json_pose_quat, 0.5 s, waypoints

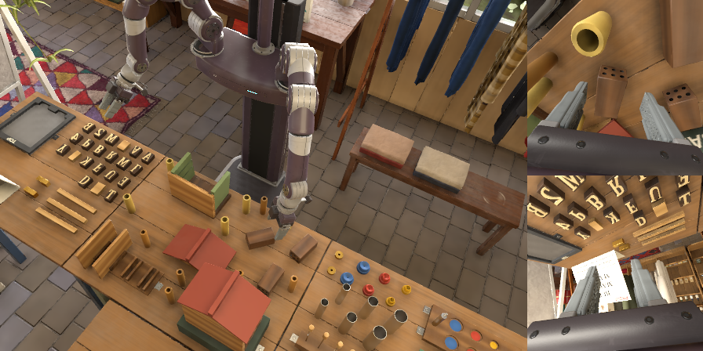R 462 -379 231, 64 -30 -71, 43 90 0, 44. L 498 377 93, 15 -14 -98, 70 72 0, 74. Base. Camera 1193 628 1352, -55 -25 -80, -49 87 6
{"right": {"position": [0.462, -0.379, 0.231], "rotation": [0.372, 0.203, 0.902, -0.083], "gripper": 0.044}, "left": {"position": [0.498, 0.377, 0.093], "rotation": [0.095, 0.374, 0.922, -0.039], "gripper": 0.074}, "base": [0.000, 0.000, 0.000]}

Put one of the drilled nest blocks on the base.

{"left": {"position": [0.501, 0.367, 0.033], "rotation": [0.094, 0.370, 0.923, -0.040]}}
